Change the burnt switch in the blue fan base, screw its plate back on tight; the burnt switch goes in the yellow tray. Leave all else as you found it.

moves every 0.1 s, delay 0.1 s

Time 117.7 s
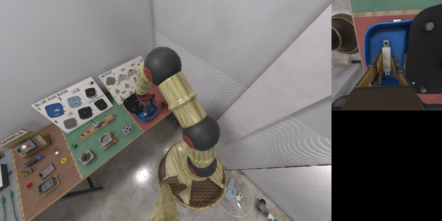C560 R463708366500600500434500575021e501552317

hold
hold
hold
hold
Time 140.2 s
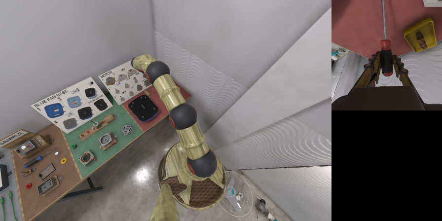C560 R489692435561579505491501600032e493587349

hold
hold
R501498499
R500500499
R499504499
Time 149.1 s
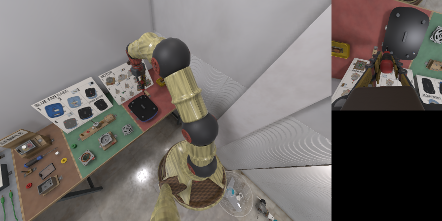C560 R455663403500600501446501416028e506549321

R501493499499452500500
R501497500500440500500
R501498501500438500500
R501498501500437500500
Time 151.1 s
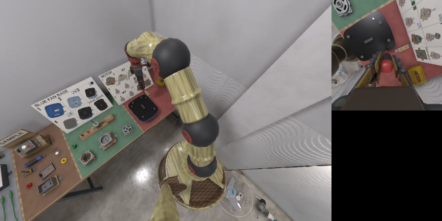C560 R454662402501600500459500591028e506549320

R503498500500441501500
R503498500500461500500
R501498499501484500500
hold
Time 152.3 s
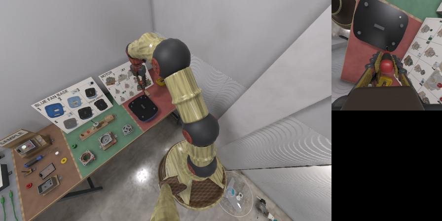C560 R455663403500600501416500554028e505550321

R500501499499564501500
R500501499499564501500
R500501499500564501500
R500501499500564501500
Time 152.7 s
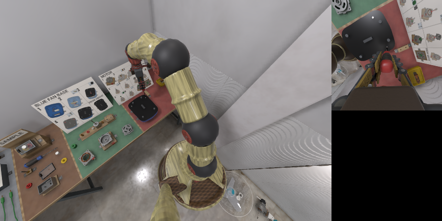C560 R454664403501600500478500598028e505550321

R501501500500564501500
R501501500500563501500
R502501500500563501500
R502501500500564501500
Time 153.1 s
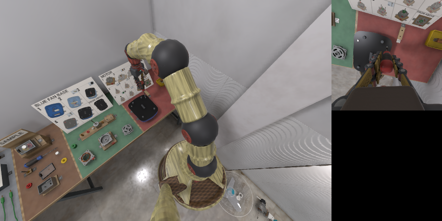C560 R454664403501600500571499571028e505550322

R503501500500564501500
R503501500500564501500
R503501499500564501500
R503501499500564500500
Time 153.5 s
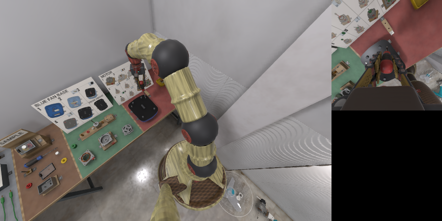C560 R454664404500600500600500500028e505551322

R503501499500564500500
R503501498500564500500
R503501498500564500500
R503501497500564500500
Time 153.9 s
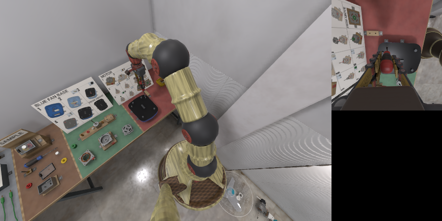C560 R455664404500600500562500422028e506550322

R503501497500564500500
R502501497500564500500
R502501497500560500500
R502501498499539500500
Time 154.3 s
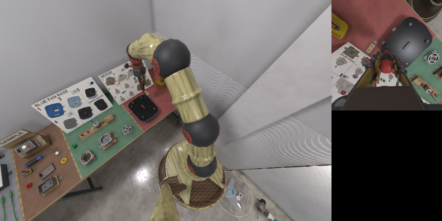C560 R455664404500600501467500406028e506550321

hold
hold
hold
R501496498
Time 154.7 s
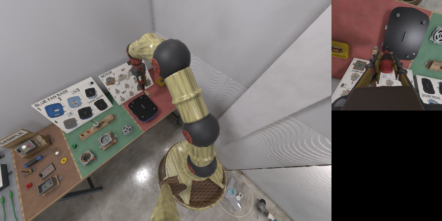C560 R455664404500600500446500416028e506550321

R501491498500496499500
R501490499500476499500
R502493500500453500500
R502498500500440500500
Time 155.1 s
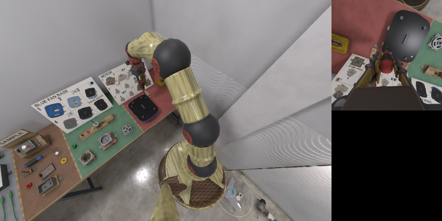C560 R455662403501600500476500403028e506549321

R501499500500437500500
R500498500500437500500
R500498500500437500500
R501498500500437500500
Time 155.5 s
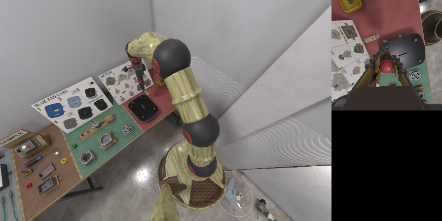C560 R455662404500600500551500414028e506549321

R501498499500437500500
R500498499500437500500
R500498499500437500500
R500498499500437500500
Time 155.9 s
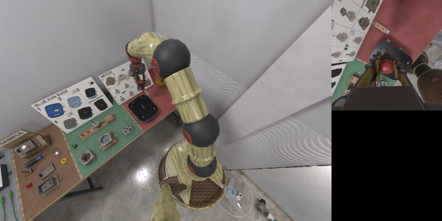C560 R455662404500600500599500486028e506550321

R501498498500437500500
R501498498500437500500
R502498498501436500500
R502498498501436500500
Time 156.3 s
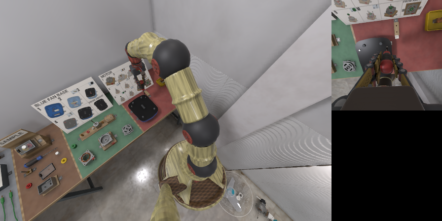C560 R454662403500600500564500577028e506550321

R502498498500437500500
R501498498500437500500
R502498498500437500500
R503498498501437500500
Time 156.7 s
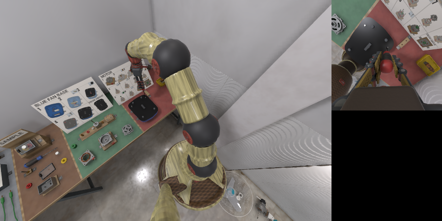C560 R455662403500600500480500598028e506550320

R503498498501437500500
R503498499500437500500
R502499499500441500500
R502504500500461500500
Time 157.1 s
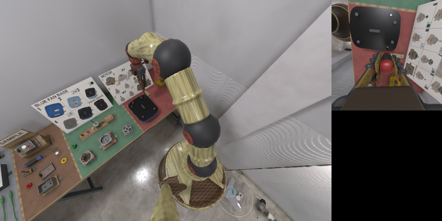C560 R455662403500600500412500547028e506549320

R502508499500488500500
R501506499500522500500
R500505499500548500500
R500505499500561500500
